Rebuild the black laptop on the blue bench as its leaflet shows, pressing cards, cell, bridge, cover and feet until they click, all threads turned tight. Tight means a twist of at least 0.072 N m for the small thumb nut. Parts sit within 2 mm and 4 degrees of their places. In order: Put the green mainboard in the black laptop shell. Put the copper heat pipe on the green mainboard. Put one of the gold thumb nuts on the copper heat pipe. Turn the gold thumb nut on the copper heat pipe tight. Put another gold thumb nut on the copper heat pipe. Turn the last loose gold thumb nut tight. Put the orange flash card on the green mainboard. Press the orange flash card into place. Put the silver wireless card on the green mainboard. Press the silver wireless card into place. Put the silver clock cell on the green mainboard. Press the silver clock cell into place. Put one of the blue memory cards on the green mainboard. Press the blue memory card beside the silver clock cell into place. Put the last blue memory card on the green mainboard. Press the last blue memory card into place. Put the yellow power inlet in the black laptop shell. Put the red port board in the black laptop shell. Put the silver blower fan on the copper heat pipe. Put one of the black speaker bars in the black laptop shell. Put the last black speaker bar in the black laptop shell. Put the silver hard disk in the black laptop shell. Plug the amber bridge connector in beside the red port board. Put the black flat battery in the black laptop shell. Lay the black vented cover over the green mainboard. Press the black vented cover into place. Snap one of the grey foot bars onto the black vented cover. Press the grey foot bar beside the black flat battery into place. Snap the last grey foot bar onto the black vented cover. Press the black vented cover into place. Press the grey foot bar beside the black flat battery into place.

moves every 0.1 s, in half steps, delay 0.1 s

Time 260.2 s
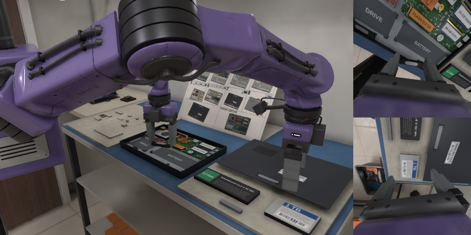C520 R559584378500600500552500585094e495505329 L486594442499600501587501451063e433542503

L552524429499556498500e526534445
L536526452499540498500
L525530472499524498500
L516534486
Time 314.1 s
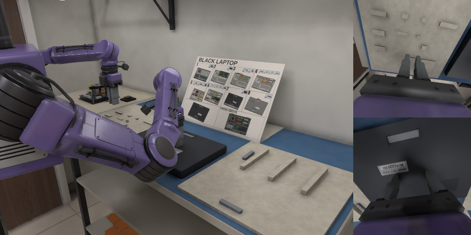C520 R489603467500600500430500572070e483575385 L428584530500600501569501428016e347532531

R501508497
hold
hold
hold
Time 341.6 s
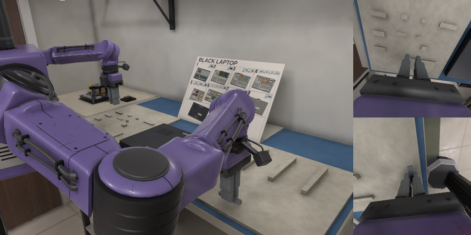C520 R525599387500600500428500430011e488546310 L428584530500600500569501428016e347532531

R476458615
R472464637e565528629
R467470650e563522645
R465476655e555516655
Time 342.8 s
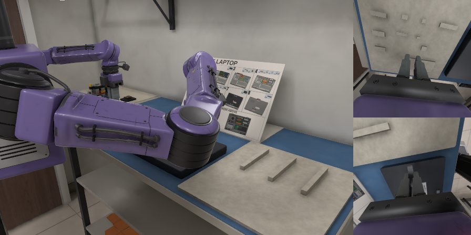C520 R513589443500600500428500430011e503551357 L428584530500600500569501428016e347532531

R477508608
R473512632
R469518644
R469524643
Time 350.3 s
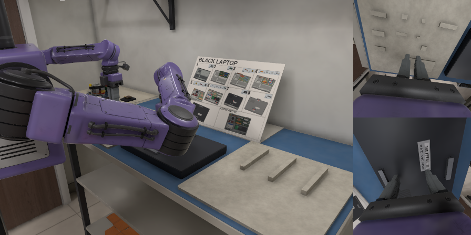C520 R489600467501600501428501430069e496558381 L428584530500600500569501428016e347532531

R494524492
R500520496
hold
hold
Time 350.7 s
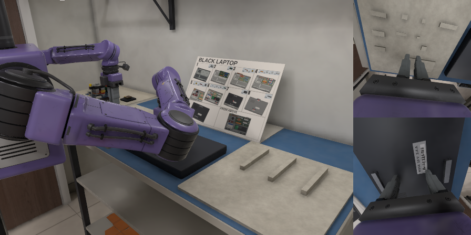C520 R489603467500600500428500430069e495560381 L428584530500600500569501428016e347532531

hold
R501510497
R501516497
R501524497
R501532497
R501538497500500500500
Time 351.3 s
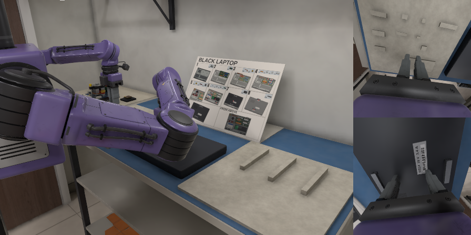C520 R489603466500600500428500430069e495560381 L428584530500600500569501428016e347532531

R501542497
R501542497
hold
R501534497
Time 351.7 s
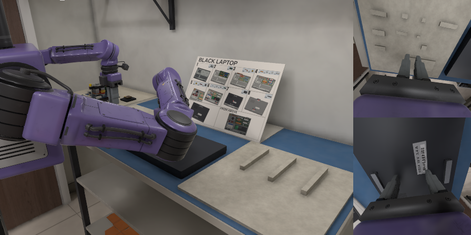C520 R489603466500600500428500430068e495560381 L428584530500600501569501428016e347532531

R501524497
R501514497
R501506497
R501504497
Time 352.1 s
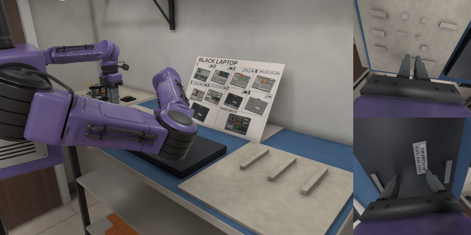C520 R489603466500600500428500430068e495560381 L428584530500600500569501428016e347532531

hold
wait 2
R501494497500500500460
R498484496500500500460
R490478487500500500460
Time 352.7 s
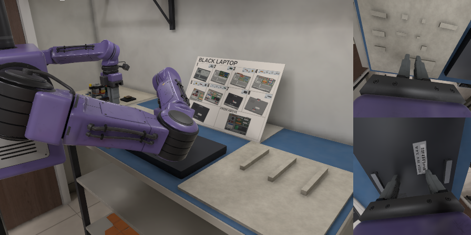C520 R489603466500600500428500430069e495559381 L428584530500600500569501428016e347532530

R476480476500500500483
R456488454
R438496438
R432500429
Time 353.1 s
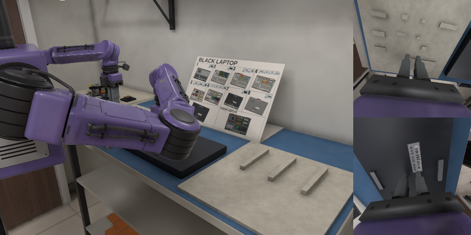C520 R484600463500600500428500430022e497559377 L428584530500600500569501428016e347532531

R435504432
R451508447501500502500
R468514466
R484518483
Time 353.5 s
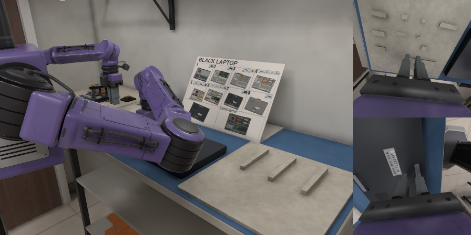C520 R475600454501600500428501430022e498561371 L428584530500600500569501428016e347532531

R494520492
R498516496
hold
R501506497
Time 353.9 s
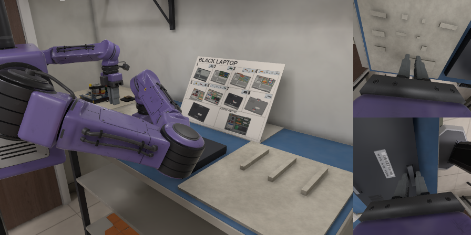C520 R473602452500600500428500430022e497563369 L428584530500600500569501428016e347532531

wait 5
R502504499
hold
hold
hold
R501502497500500500487
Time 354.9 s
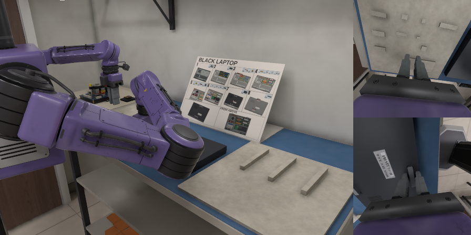C520 R473603452500600500428500430022e497563369 L428584530500600500569501428016e347532531

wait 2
R501502497500500500496
hold
R501506497
R501512497
R501520497
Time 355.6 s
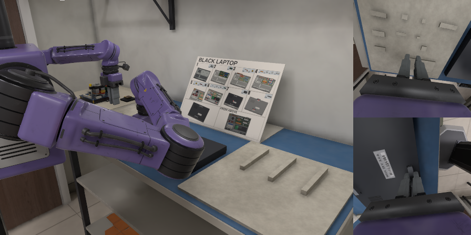C520 R473603452500600500428500430011e497563369 L428584530500600500569501428016e347532530

R501526497
R501532497
R501536497
R501538497
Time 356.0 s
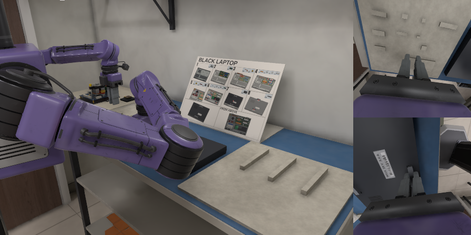C520 R473603452501600501428501431011e497563369 L428584530500600501569501428016e347531531

R501536497
R501528497
R501518497
R501508497
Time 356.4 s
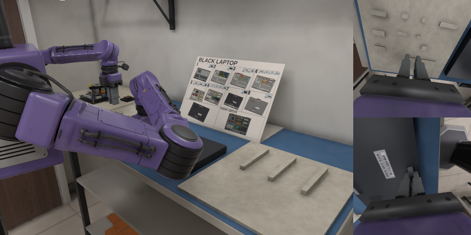C520 R473603452501600501428501431011e497563369 L428584530500600501569501428016e347532530

R501500497
R501498497
hold
hold
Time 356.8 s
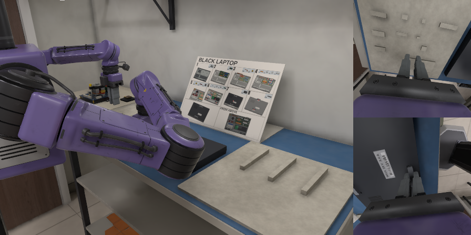C520 R473603452500600500428500430011e497563369 L429584530500600500569501428016e347532531

hold
R501498497500500500540 L501502497500500500540
R501498497500500500540 L501502497500500500540
R501498497500500500540 L501502497500500500540
R501502497498500501540 L501500497500500500538
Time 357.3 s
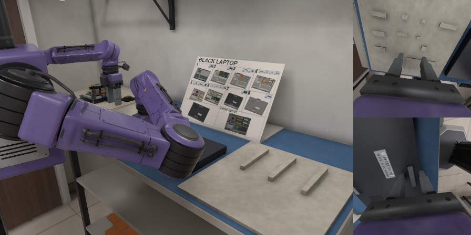C520 R473602452500600500428501431051e497563369 L428584530500600500569500428056e346532530

R501504497498500501540
R501504497500500500510
hold
hold
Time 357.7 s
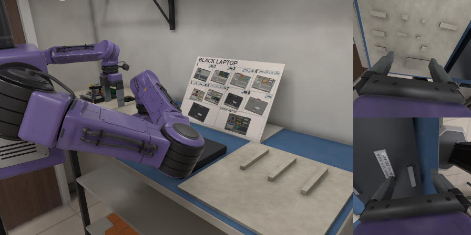C520 R473602452500600500428500430094e497563370 L428584530500600500569500428094e346532530

R501496497
R502488499
R503468497
R506446493
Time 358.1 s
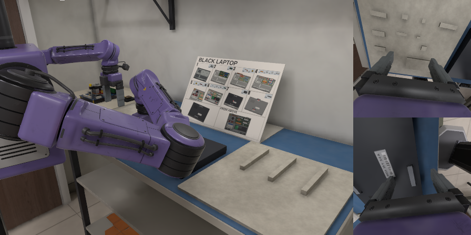C520 R473601452501600500428500431094e498562370 L428584530500600500569500428094e346532530

R520432480
R540428461 L503502497
R559436439
R574446424
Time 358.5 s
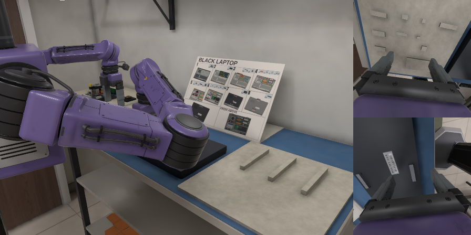C520 R476590448501600500428501430094e501555366 L428584530500600500569500428094e346532530

R575458421e516470441 L503500497
R565472430
R552482444
R545488454498500501500
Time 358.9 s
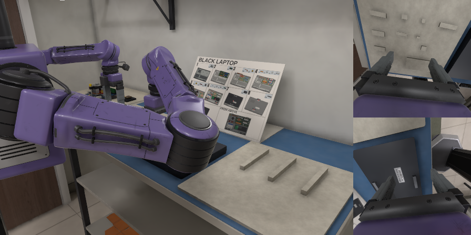C520 R487583437500600501428501431094e503552353 L429584530500600500569500428094e347532530

R548490451
R560490439
R571492427
R573496422
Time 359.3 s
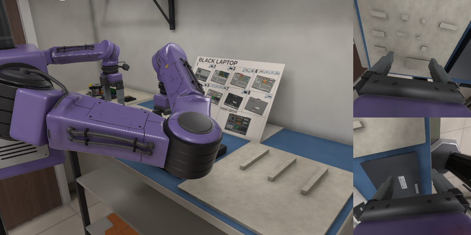C520 R495581429500600500428500430094e503549343 L428584530500600500569500428094e346532530

R566498432
R549500448
R531502467
R516502482
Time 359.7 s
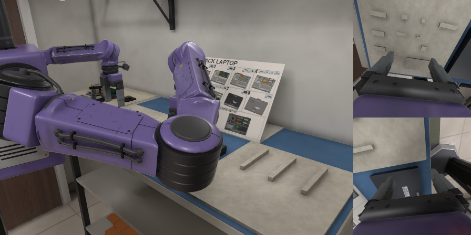C520 R505580419500600500428500430094e501547334 L428584530500600500569500428094e346532530

hold
hold
hold
hold
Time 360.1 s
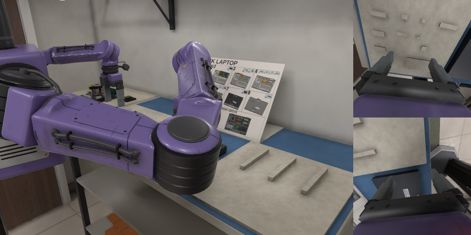C520 R506580417500600500428500430094e501546333 L428584530500600500569500428094e346532530

hold
hold
hold
hold
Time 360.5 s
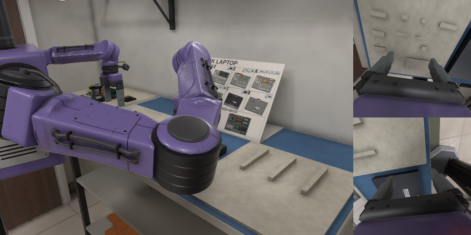C520 R506580417500600500428500430094e501546333 L428584530500600500569500428094e346532530

hold
hold
hold
hold
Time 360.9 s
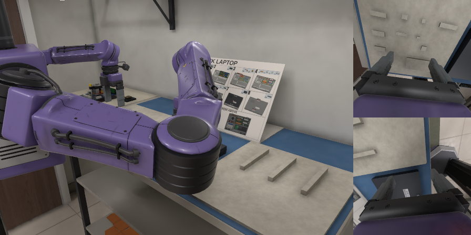C520 R506580417500600500428500430094e501546333 L428584530500600500569500428094e346532530

done
